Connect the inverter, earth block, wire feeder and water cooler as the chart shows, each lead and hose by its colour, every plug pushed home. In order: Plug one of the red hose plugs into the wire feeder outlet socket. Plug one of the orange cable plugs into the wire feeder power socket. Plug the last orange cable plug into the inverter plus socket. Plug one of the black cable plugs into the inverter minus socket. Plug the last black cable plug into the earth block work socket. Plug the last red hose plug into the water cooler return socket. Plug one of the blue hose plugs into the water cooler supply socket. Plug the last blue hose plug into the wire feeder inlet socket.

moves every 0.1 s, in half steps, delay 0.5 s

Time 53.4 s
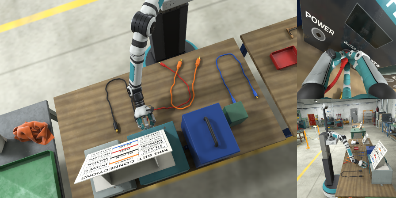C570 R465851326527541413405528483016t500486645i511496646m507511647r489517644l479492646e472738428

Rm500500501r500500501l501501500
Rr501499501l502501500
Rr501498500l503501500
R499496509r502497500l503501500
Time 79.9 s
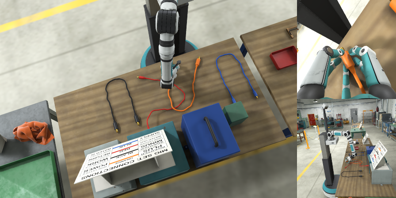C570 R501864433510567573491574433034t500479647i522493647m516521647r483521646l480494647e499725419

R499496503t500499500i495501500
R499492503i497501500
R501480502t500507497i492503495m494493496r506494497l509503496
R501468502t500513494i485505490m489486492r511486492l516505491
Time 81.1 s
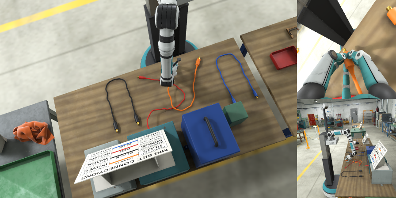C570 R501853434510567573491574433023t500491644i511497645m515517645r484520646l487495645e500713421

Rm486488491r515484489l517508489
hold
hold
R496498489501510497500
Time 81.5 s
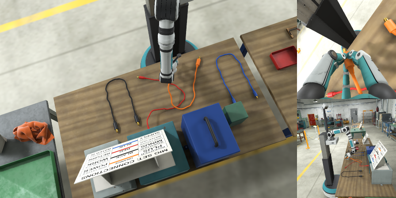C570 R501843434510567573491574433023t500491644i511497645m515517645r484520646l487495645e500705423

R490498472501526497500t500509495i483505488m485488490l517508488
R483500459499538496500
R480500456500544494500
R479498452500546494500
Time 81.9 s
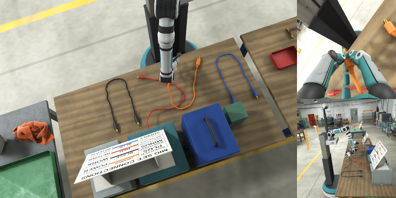C570 R501842434510567574491574434023t500491644i511497645m515517645r484521646l487496645e500704423

R480498450500548494500
R480498450500550494500
R480498450501550496500i483504488m484489490r516484488
R480498452499550496500
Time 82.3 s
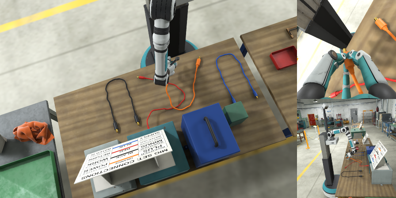C570 R499842427527566570479575437023t500491644i511497645m515517645r484521646l487496645e491708424

R482498451498550494500
R482498451500548494500
R482498451500548494500
R482498451498550494500
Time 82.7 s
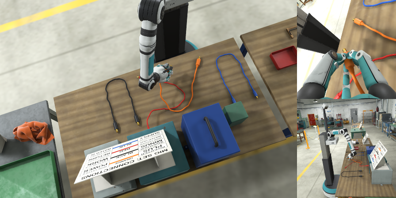C570 R496842415553564556462577449023t500491644i511497645m515517645r484521646l487496645e479713426

R483498453498550494500t500508495i483504489m483489490l517508488
R483498453501550496500
R485500452501550496500
R486498454498550494500
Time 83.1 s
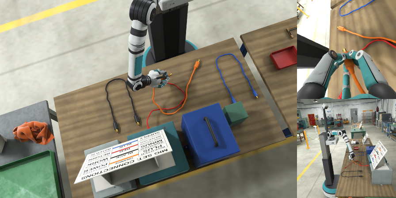C570 R493842403572561534449579466023t500491644i511497645m515517645r484521646l487496645e471716429

R486498454498550494500
R485498452499550496500i484504489m482490489
R485498452501548496500
R487498452501548496500
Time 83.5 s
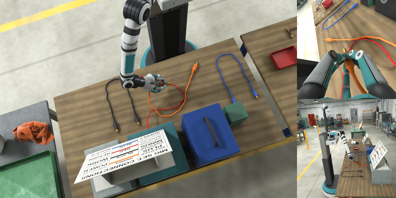C570 R489842391581558505443581486023t500491644i511497645m515518645r484521646l487496645e465718433

R489498451499550496500
R489498451498550494500
R491500452500550494500
R493504451501550496500
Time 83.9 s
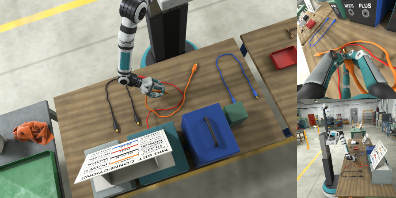C570 R486842379580555475445583507023t500491644i511497645m515518645r484521646l487496645e462717434

R495506451499550496500i484503490r518485488l517509488
R501510451499548496500
R506516453501548496500
R510518458501546496500
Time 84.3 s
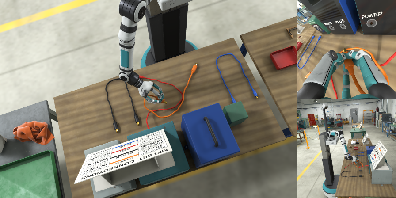C570 R482842367568551447455586526023t500491644i511497645m514518645r484520646l487496645e463716434

R512518464499542496500
R516520467499532498500
R516520467500518500500
R510514475500508500500t500507495i484502490m483490490r519486487l517510487
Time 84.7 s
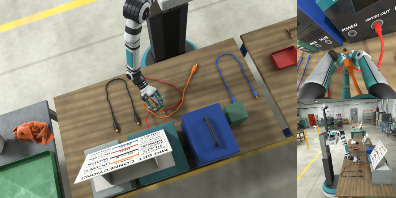C570 R481844355547549427471587540023t500491644i511497645m514518645r483520646l487495645e470717430

R505504490
hold
hold
hold
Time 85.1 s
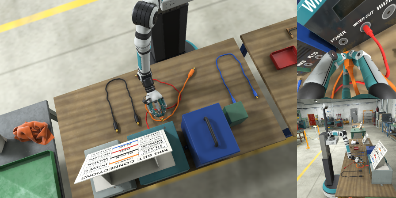C570 R483849346527549417485587547023t500491644i511497645m514518645r483520646l487496645e478721425

hold
Rt500506497r520486488
hold
R499496503
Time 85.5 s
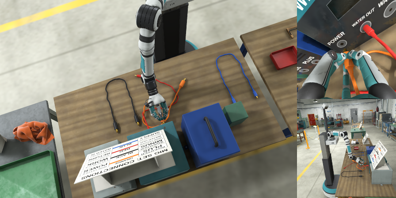C570 R484850343525549416487587547023t500491644i511497645m514518645r484520646l487496645e479722425

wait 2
R501496502498500501500
R501496497496498499500i485502491r520486487l517511487
R504496492493496498500
R502496489491496499500
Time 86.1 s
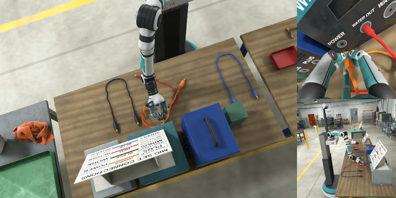C570 R484850343525549416486587547023t500491644i511497645m514518645r484520646l487496645e479722425

R502496489491496499500
R503498490
R505498490
R505496490
R504496492
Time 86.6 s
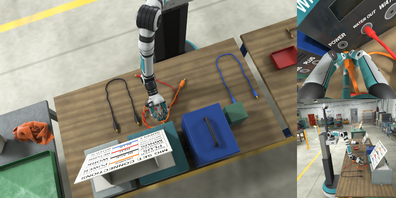C570 R484850342527545415486589543023t500491644i511497645m514518645r484521646l487496645e479725425

R502498493
R502498493
R502498495
R502496493
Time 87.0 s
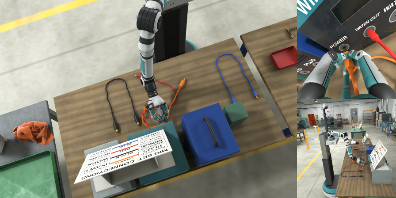C570 R485849339528543414486590540023t500491644i511497645m514518645r484521646l487496645e480726424

R503496490
R504496488t500510494i486500492m482491491r520486487
R503496486l516510488
R505498485r520486487
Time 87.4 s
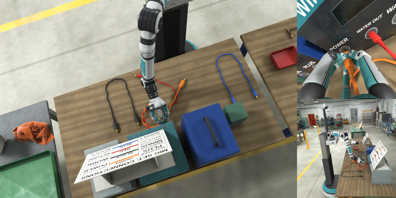C570 R486850337528543414486590541023t500491644i511497645m514518645r484521646l487496645e480727424

R505498485
R505496483t500507495i486501492
R506496481
R505496479
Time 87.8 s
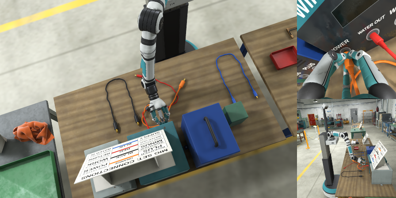C570 R486849335528543414486590541023t500491644i511497645m514518645r484521646l487497645e481728424

Rt500508495i487500493l516508488
hold
R501496496
R499496503t500507496m481490490
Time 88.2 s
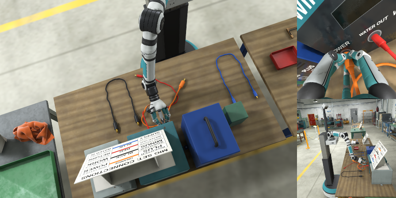C570 R487849333528543414486590541023t500492643i511497645m515519645r485522646l487497645e482728423

R496496508t500508495
R497496510
hold
Rl516508489
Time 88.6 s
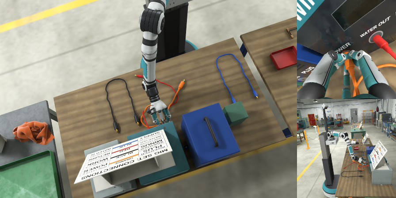C570 R487850333528543414486590541023t500492643i511497645m514519645r485522646l487497644e483728423

hold
hold
R496498508t500504498i493500497m492494496r510491495l508504495
Rt500499500i499500500m500499500r500499500l500500499
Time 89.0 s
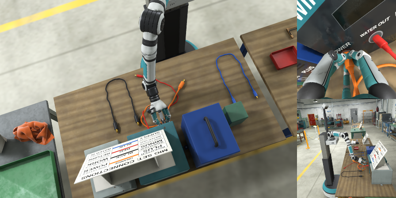C570 R487849333528543414486590540023t500492643i511497645m514519645r485522646l488497644e482728423

Ri501500500m500501500r500501500l499500500
Rm500501500
R498498507t500500499i501499499r501501499l499500499
Rt500499500i501499500m500501500
Rt500495500i505498500m503504500r499503499l495499500
Rt500486502i512495501m505508500r496507499l488496501
